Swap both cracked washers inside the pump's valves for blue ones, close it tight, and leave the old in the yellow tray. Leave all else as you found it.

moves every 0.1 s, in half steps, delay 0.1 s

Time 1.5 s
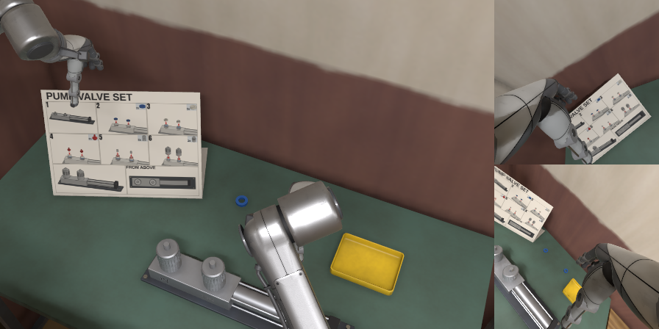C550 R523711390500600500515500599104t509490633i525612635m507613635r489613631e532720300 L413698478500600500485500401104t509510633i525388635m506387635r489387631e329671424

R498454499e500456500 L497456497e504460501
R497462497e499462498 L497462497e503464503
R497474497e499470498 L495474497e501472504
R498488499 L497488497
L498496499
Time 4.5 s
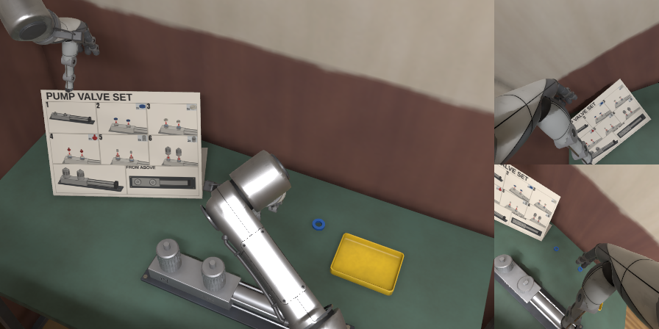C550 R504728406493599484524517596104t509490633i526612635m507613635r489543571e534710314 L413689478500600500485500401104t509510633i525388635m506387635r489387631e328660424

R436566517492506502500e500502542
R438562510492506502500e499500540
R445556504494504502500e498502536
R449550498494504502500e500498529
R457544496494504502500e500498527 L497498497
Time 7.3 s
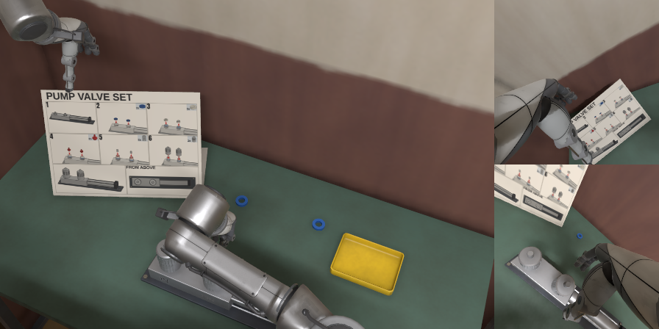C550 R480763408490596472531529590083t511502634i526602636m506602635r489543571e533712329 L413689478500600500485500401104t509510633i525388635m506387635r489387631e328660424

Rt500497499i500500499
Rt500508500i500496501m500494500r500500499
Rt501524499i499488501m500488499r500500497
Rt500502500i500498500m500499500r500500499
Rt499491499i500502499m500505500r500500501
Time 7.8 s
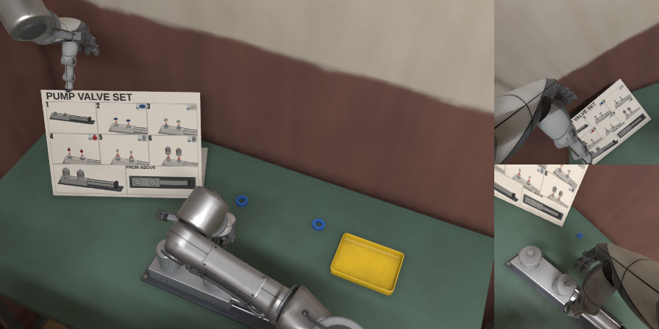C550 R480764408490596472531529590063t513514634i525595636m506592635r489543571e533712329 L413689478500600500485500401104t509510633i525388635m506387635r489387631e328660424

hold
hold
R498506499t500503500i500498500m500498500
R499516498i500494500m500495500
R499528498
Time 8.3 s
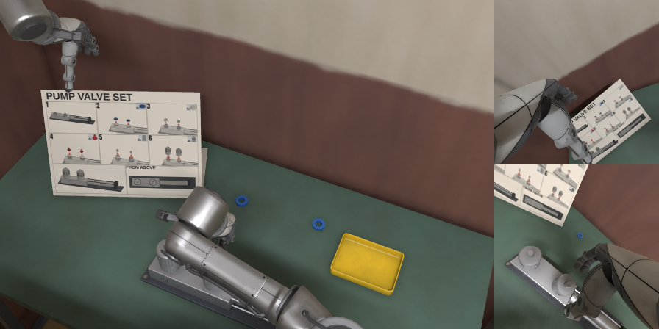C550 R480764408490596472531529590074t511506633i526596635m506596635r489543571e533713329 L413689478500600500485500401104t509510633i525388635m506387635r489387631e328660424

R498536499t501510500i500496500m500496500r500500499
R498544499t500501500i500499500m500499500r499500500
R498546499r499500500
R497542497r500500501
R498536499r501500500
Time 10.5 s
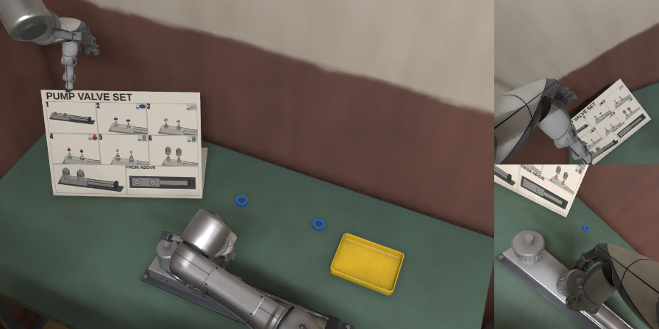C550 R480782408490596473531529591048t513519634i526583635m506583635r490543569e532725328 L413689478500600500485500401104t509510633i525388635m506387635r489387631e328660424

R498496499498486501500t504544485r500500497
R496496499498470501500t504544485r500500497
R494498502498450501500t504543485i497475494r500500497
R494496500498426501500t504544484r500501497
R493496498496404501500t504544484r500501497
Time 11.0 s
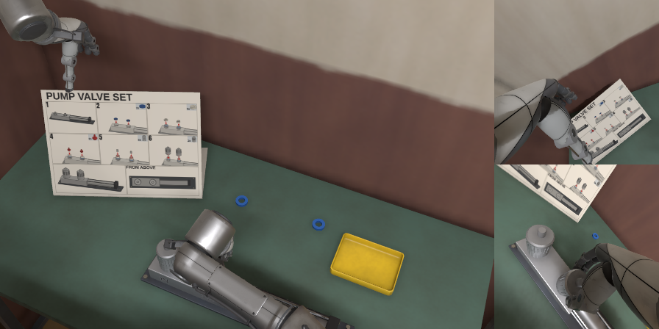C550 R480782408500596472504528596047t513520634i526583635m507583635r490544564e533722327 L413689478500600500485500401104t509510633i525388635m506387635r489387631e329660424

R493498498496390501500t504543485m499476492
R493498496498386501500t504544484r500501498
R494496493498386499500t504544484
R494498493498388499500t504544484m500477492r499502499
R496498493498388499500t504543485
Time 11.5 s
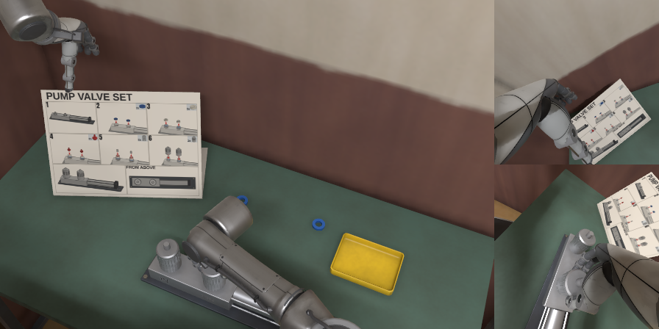C550 R480782408524596486419528551047t514520634i526583635m506583635r489545561e533715329 L413689478500600500485500401104t509510633i525388635m506387635r489387631e328660424

R498498492497386497500t504544484
R498498492496386495500t504543485
R500498492496386495500t504543485
R500498494499386496500t504544485
R502498493501388496500t504544484
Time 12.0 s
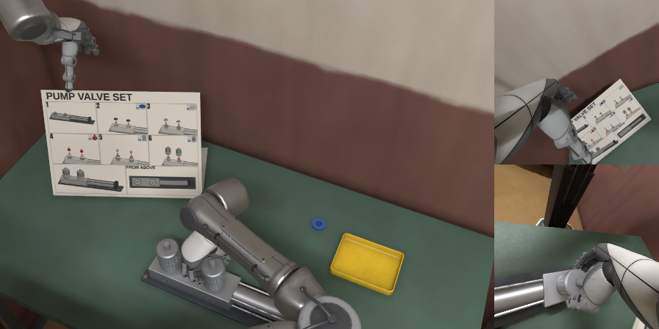C550 R479782408523596515417528452047t514520634i526583635m506583635r489547560e531718340 L413689478500600500485500401104t509510633i525388635m506387635r489387631e328660424

R504498493500386494500t504544484
R505498494500386494500t504544484
R503498497503388495500t504544484e491488532
R504498499503388497500t504544484e495462526
R506498500503388497500t504544484e497466518
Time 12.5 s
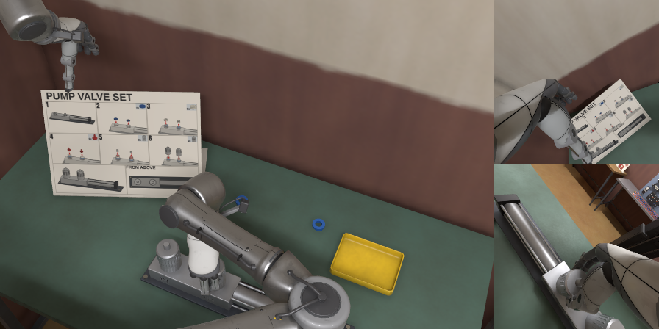C550 R479782408498596528504528404047t514520634i526583635m506583635r489547560e528720350 L413689478500600500485500401104t509510633i525388635m506387635r489387631e328660424

R504498501504388499500t504544485e500470506
R504498501504414501500t504544484e505474494
R502498499504460501500t504543484
Rt504544484
R499498498504500501500t504544484
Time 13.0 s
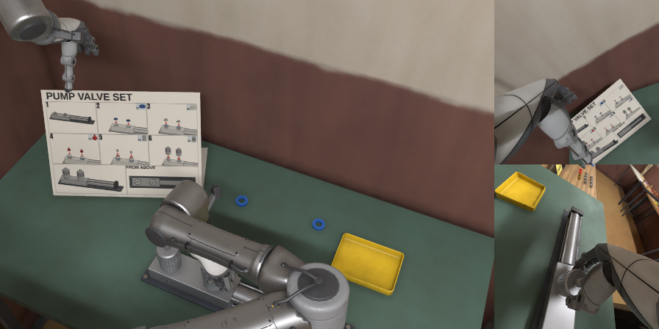C550 R480782408480596519567528431047t513519634i526583635m506583635r489547560e528712352 L413689478500600500485500401104t509510633i525388635m506387635r489387631e329660424

Rt504544484
Rt504544484
R499498498500500500500t504544484
Rt504544484
Rt504544485
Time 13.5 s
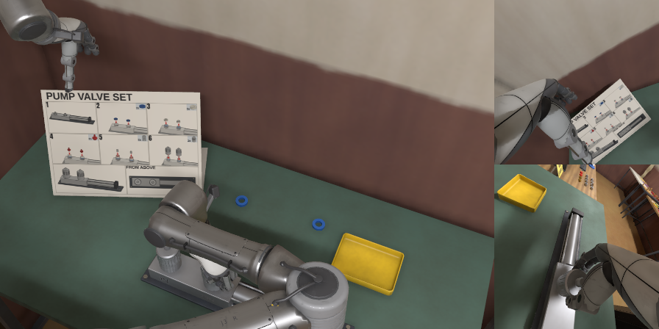C550 R480782408481596518568526432047t514520634i526583635m506583635r489547560e528712353 L413689478500600500485500401104t509510633i525388635m506387635r489387631e329660424

Rt504543485
Rt502527493i498485497m500486496
R499498498503504503500t500505500i500497500m500498500
R499498498506506505500t500499500i500501500m500501500
R499498498505508503500
R498498499502518501500i500501500m500501500
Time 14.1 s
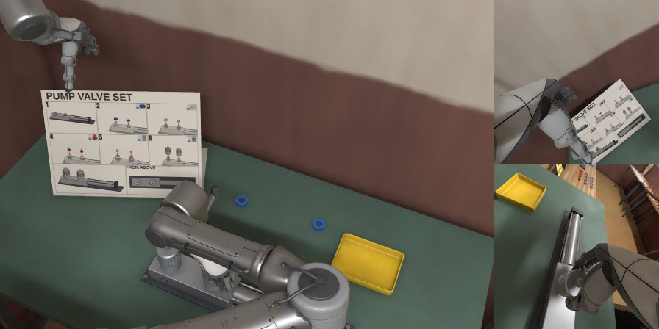C550 R480782408480596520567528431051t513517634i526584636m506584635r489547560e528712352 L413689478500600500485500401104t509510633i525388635m506387635r489387631e329660424

R496498499501536502500t500501500i500501500m500501500
R495498497500558500500t500498500i500505500m500504500
R494498495500584500500t499495500i499507500m500506500r500498504
R493498498500602500500i499505500m500506500r501497507
R493498498501610502500t500499500i499500500m500502500r501497507
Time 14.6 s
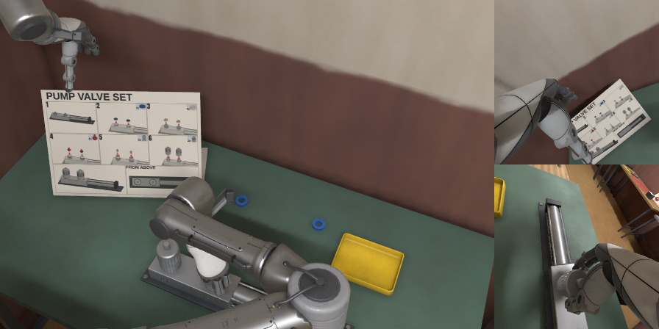C550 R480782408491596528530529409058t513514634i526589635m506588635r489546561e528712352 L413689478500600500485500401104t509510633i525388635m506387635r489387631e329660424

R493496498501610502500i500497500m500498500r500499506
R494496500501608502500r500500504
R494498502500610500500t500501500e506486479
R494498502501610502500m501499500
R494496502501610502500r500500501
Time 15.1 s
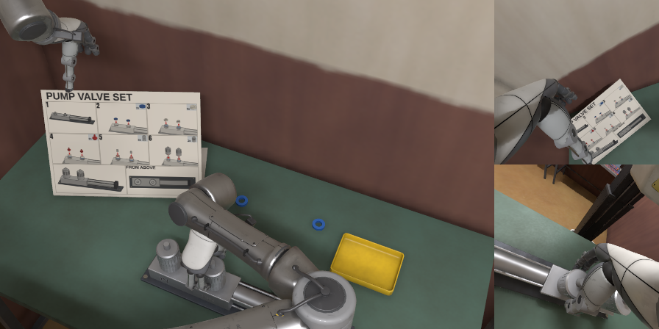C550 R480782408521595521436530429059t512513634i526588635m506589635r489543570e530710347 L413689478500600500485500401104t509510633i525388635m506387635r489387631e328660424

R496498501501610502500
R497498505502608501500
R499498504502608501500
R499498502502610499500
R501498502502610499500
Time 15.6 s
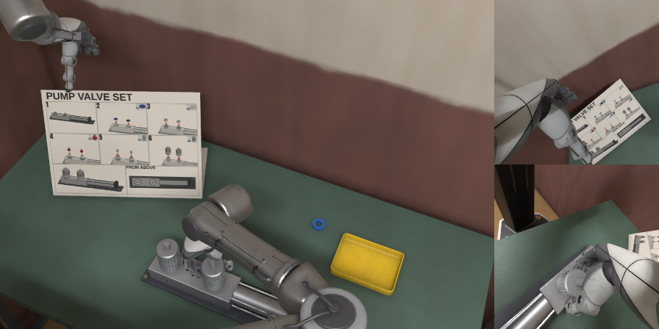C550 R480782408529595493407530520059t512513634i526588636m507588635r489543571e532706337 L413689478500600500485500401104t509510633i525388635m506387635r489387631e328660424

R501498502502610501500
R500498500502608499500
R502498499502608499500
R502498499504610499500
R504498499501610498500
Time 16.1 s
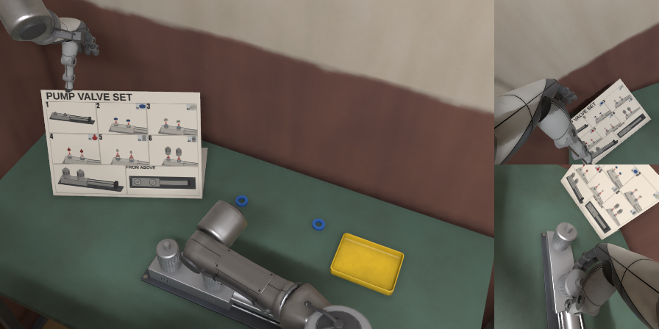C550 R480782408508595471471530591059t512513634i526588636m507588635r489543571e533706329 L413689478500600500485500401104t509510633i525388635m506387635r489387631e328660424

R504498499501610498500e497534520
R501498498501592498500
R499498498501548498500
hold
R497498497
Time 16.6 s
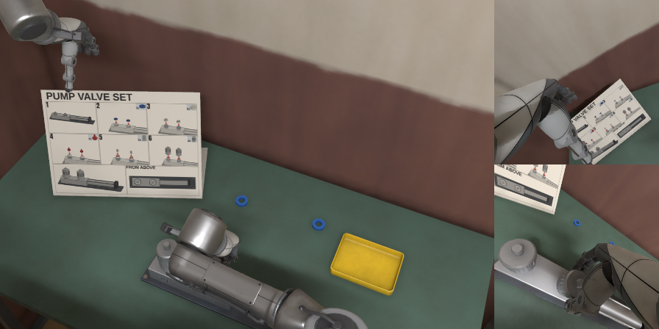C550 R480782408484596475549529582059t512513634i526588636m507588635r489543571e533712332 L413689478500600500485500401104t509510633i525388635m506387635r489387631e328660424

hold
Rt500503500i500497500m500497500
Rt501505500i500495500m500495500
Ri500495500m500495500
Rt500499500i500495500m500498500
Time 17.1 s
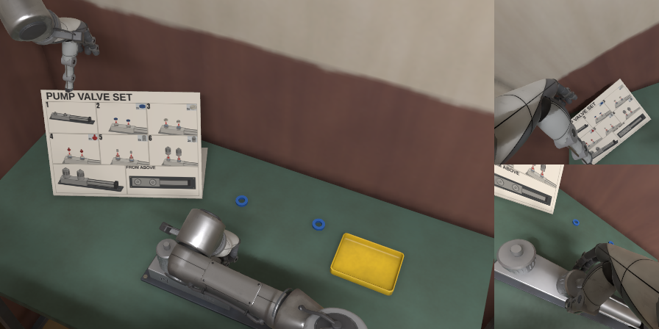C550 R480782408485596475549529582054t513515634i526586636m507586636r489543571e533712332 L413689478500600500485500401104t509510633i525388635m506387635r489387631e328660424

Rt501513498i499494499m499494498r500500499
Rt502530494i498486498m499486496r500500497
Rt505545486i498479495m499479493
Rt504544486i498478495m499479493r500500497
R498498499500492500500t504544485i498476494m499477493r500500497
R498498501498470501500t504544485r500500497
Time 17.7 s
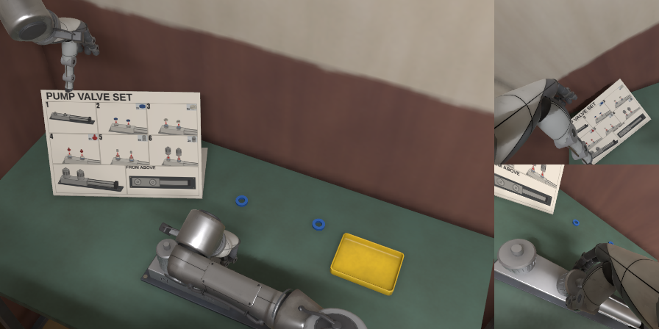C550 R480782408485596475549529583048t513519634i526583635m506584635r489544568e533712332 L413689478500600500485500401104t509510633i525388635m506387635r489387631e328660424

R496498501498444501500t504544485r500500497
R494498500498416501500t504544485m500477493r500501497
R493498498498396501500t504545484r500501497
R493498498498390501500t504544484r500501497
R494498495498390501500t504544484
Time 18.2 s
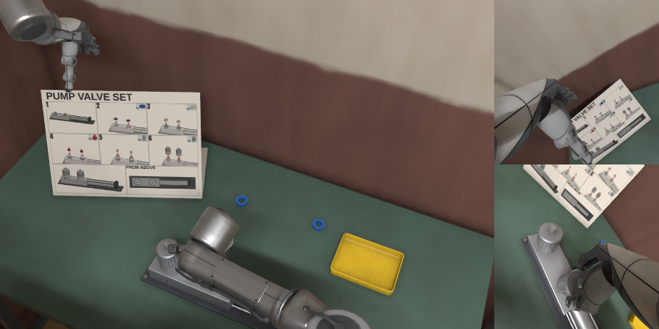C550 R480782408506596472482529594048t513519634i526583635m506583635r489545563e533707329 L413689478500600500485500401104t509510633i525388635m506387635r489387631e328660424

R494496495498390501500t504544484r500501498
R494498495496388501500t504544485
R496498495496388499500t504544485r500502499
R496498495498390499500t504544485
R498498492498388499500t504544485
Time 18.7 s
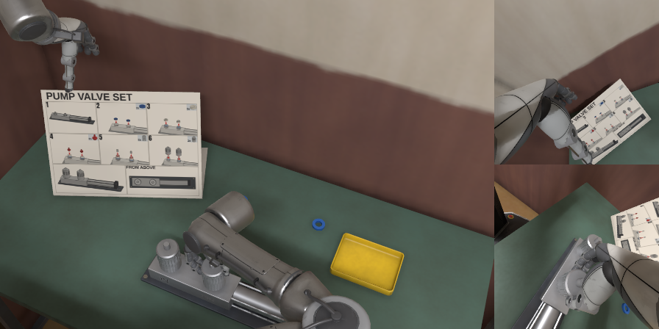C550 R480782408527596492409528531047t513519634i527583635m506584635r489546560e533704333 L413689478500600500485500401104t509510633i525388635m506387635r489387631e328660424

R498496492497388497500t504544485
R500496494499388496500t503544485e489518553
R500498494499388496500t503544485
R500496494498390494500t503544485
R503498495501390496500t503544484
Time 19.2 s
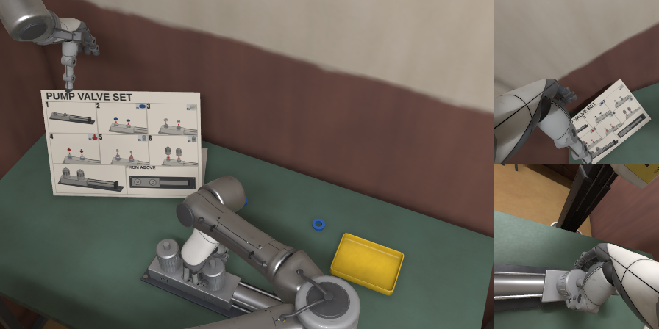C550 R480782408520596520428528436047t513519634i526583635m506583635r489547560e531709344 L413689478500600500485500401104t509510633i525388635m506387635r489387631e329660424

R503498497501388496500t503544484
R503496497503388495500t503544484e491508528
R504498499503390497500t503544484m500477493
R504498499503390497500t503544484
R504498501503390497500t503544484
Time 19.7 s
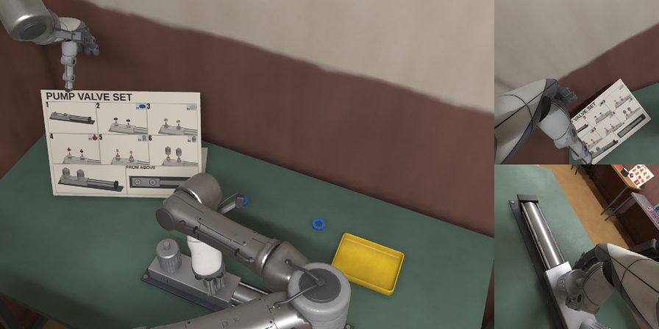C550 R480781408492596527521528406047t513519634i526583635m507583635r489547560e528712352 L413689478500600500485500401104t509510633i525388635m506387635r489387631e329660424

R502496501504408499500t503544484
R500496500504452501500t503544484
R499498498504486501500t503544484
Rt503544484
Rt503544484
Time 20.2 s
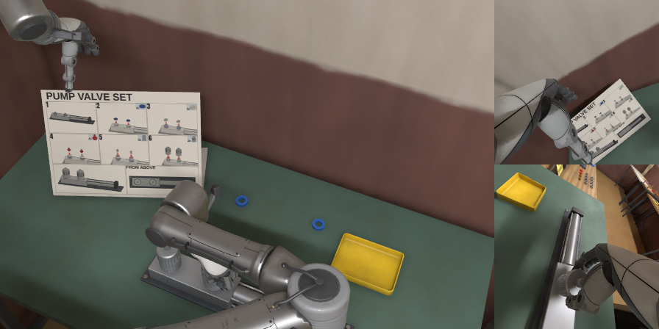C550 R480781408480596519567528431047t513519634i527582635m507583635r489547560e528712352 L413689478500600500485500401104t509510633i525388635m506387635r489387631e329660424

Rt501528493i498486497m500486496
Rt500505500i500497500m500497500
R499498498502504501500t500499500i500501500m500501500
R498498499502508501500
R498498499502516501500t500501500i500501500m500501500
R495498497502534501500t500501500i500501500m500501500
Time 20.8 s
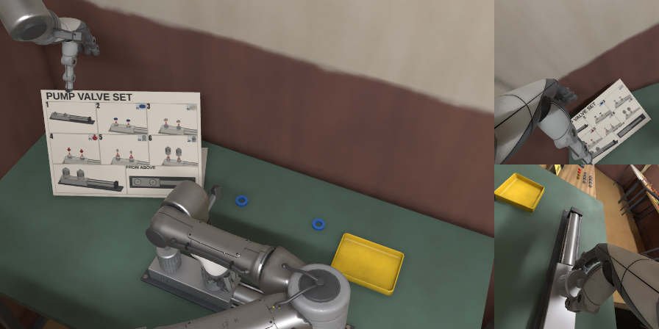C550 R480781408481596521565528429052t513516634i527584635m507585635r489547560e528712352 L413689478500600500485500401104t509510633i525388635m506387635r489387631e329660424

R495498497501558502500t500498499i500504500m500504500
R493498496501586502500t499495499i499507500m500506500r500498504
R493498496500602500500t499496500m500505500r500499505e499496502
R493498498500608500500t500499500i499501500m500501500r500499506
R494496500500608500500i500498500m500498500r500499506
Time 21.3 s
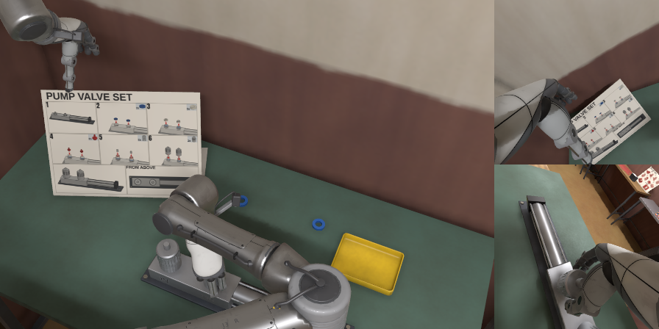C550 R480781408497596529510530405062t512512633i526591635m507591635r489545563e528712352 L413689478500600500485500401104t509510633i525388635m506387635r489387631e329660424

R494498500501610502500t500502500i500497500m500497500r500499505
R494498500501610502500r500498504
R494498502501610502500
R497496503501608502500e511480466
R497496503501608502500
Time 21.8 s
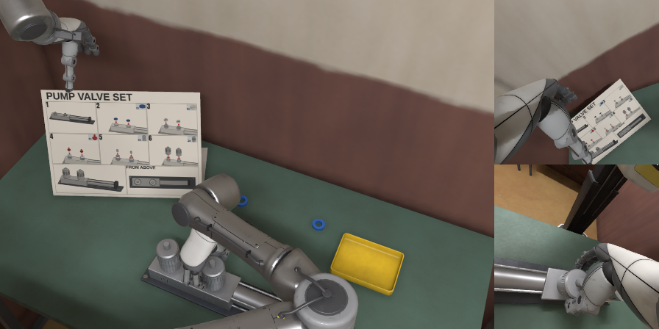C550 R480781408525595517422530444058t513514634i526588635m507589635r489543571e530710345 L413689478500600500485500401104t509510633i525388635m506387635r489387631e328660424

R497498503502610501500
R499498502502610501500
R501496502502608499500
R501498502502608499500
R501498502502608501500
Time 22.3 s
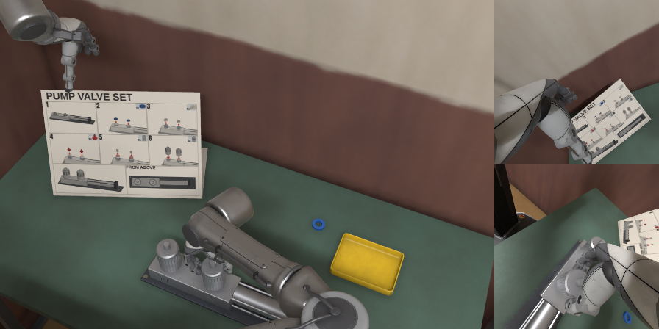C550 R480781408527595487413530540058t513514634i526588635m507588635r489543571e533705335 L413689478500600500485500401104t509510633i525388635m506387635r489387631e328660424

R501498502502608499500
R502498499502610499500
R502498499502610499500
R504498499501608498500
R501500498501608498500
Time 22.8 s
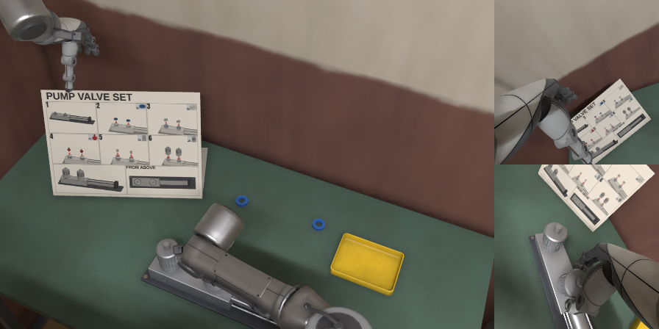C550 R480781408502595470491530595058t513514634i526588635m507588635r489543571e533706329 L413689478500600500485500401104t509510633i525388635m506387635r489387631e328660424

R501498498501592498500
R499498498501550498500
R499498498
hold
hold
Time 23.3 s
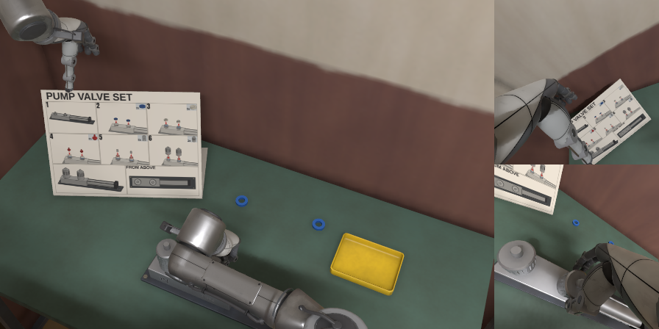C550 R480781408484596475550529582058t513514634i526588635m507588635r489543571e533712332 L413689478500600500485500401104t509510633i525388635m506387635r489387631e328660424

Rt500502500i500497500m500497500
Rt501505500i500495500m500495500
Ri500495500m500495500
Rt500500501i500495500m500495500
Rt500504500i499498500m500498500
Rt502522497i499490499m500491498r500501498
Rt504539490i498482497m499483495r500500497
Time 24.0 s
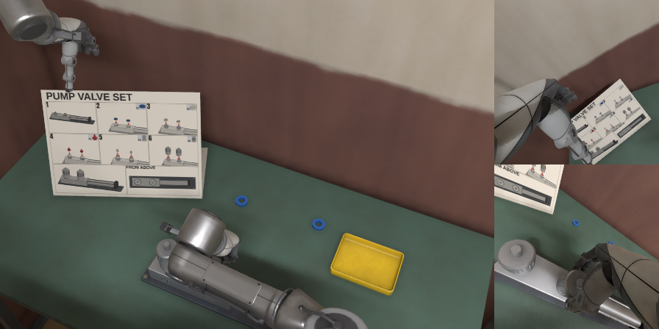C550 R480781408485596475549529582052t513515634i526584635m507584635r489543571e533712332 L413689478500600500485500401104t509510633i525388635m506387635r489387631e328660424

Rt505545485i498478495m499479493r500500497
R498498499500492500500t504543485i498478495r500500497
R496498501498470501500t504544484i497475494m499476492r500500497e501484498
R494498502498444501500t504543485r500500497
R494498500498416501500t504544485m500476492r500501497
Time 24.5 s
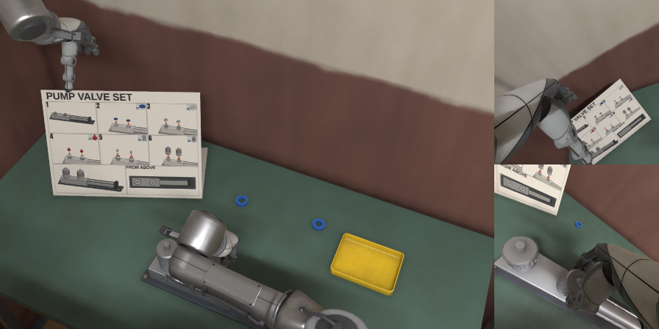C550 R480781408488596474541528587047t513519634i526583635m506583635r489544566e533711331 L413689478500600500485500401104t509510633i525388635m506387635r489387631e329660424

R494498500496396501500t504544485r500501497
R493498498496390501500t504544484r500501497
R493498496498390501500t504544484i498475494r500501497
R493498496498390501500t504544484
R494498495496390499500t504544485r500501499
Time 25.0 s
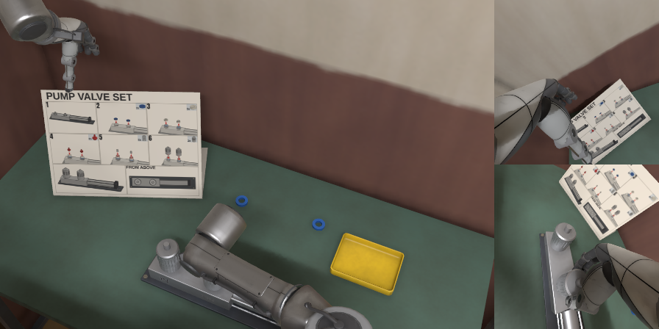C550 R480781408514596476454528584047t513520634i526583635m506583635r489545562e533704329 L413689478500600500485500401104t509510633i525388635m506387635r489387631e329660424

R494498493495390497500t504544485r500501499
R496498493497388497500t504544485
R498498492497388497500t503544485
R498498492497390497500t503544485
R500498492499390496500t503544485
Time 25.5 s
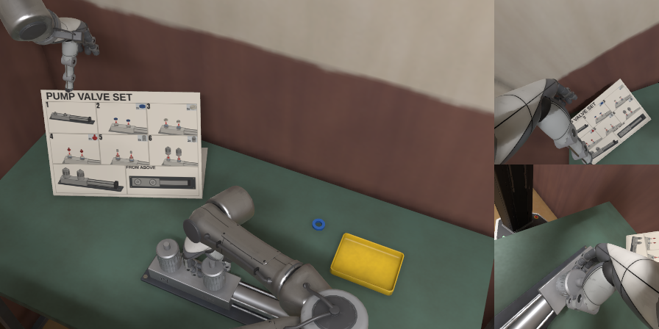C550 R480781408528596501404528501047t513520634i526583635m507583635r489546560e532705337 L413689478500600500485500401104t509510633i525388635m506387635r489387631e329660424

R500498494498390494500t503544485e487518554
R502498493500388494500t503544485
R503498495500388494500t503544485
R505498494500390494500t503544485
R505498496503390495500t503544484
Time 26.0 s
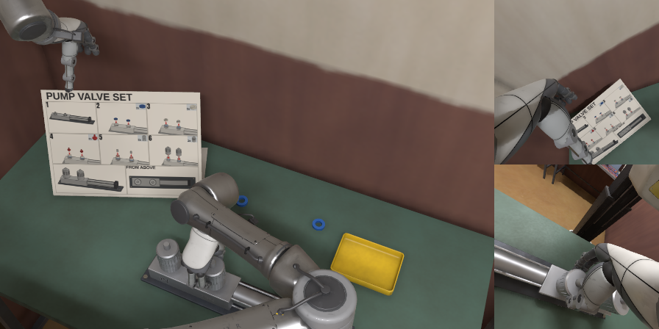C550 R479781408512596525452528417047t513519634i526583635m507583635r489546560e529710348 L413689478500600500485500401104t509510633i525388635m506387635r489387631e328660424

R506498498503390497500t503544485
R506498498503390497500t503544485
R504498501506390498500t503544485e499498502
R502498501504408499500t503544484
R502498499504450499500t503544484
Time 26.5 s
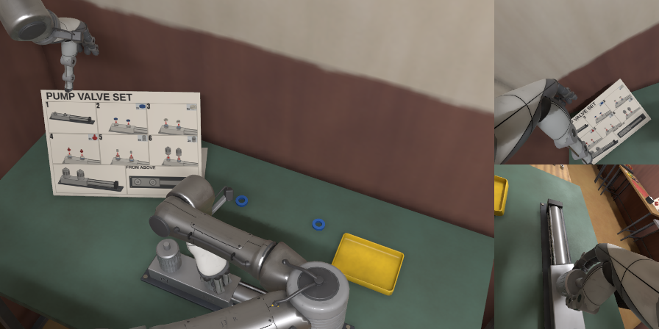C550 R480781408484596523550528418047t513519634i526583635m507583635r489546560e528711352 L413689478500600500485500401104t509510633i525388635m506387635r489387631e329660424

R500498500t503544484
Rt503544484
Rt503544485
R499498498500500500500t503544485
Rt502544485
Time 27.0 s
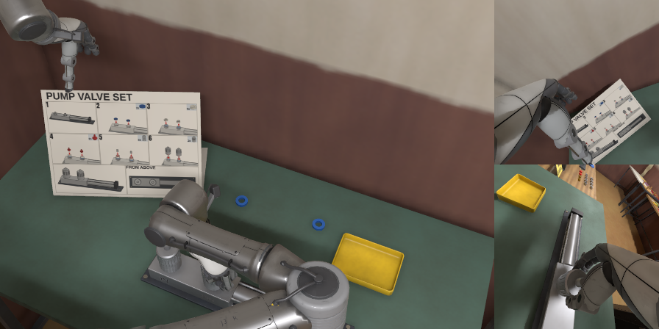C550 R480781408481596519567527431047t513519634i526583635m507583635r489546560e528711353 L413689478500600500485500401104t509510633i525388635m506387635r489387631e329660424

Rt502544484
Rt502544485
R499498498t501532491i498483496m500483495
R499498498505504503500t500510499i499495500m500495499
R499498498506506505500t500499500i500501500m500501500
R500498500505508503500
